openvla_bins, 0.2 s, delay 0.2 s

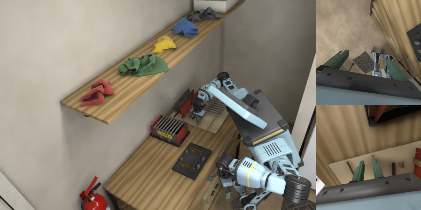R 340 136 2001, 13 77 62, -79 -29 54, 23. L 357 448 1290, 13 78 62, -11 -61 79, 110. Base. Camera 2275, -14 -78 -62

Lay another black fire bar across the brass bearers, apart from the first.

132 106 157 129 130 128 54 128 128 128 128 128 128 255 128 128 128
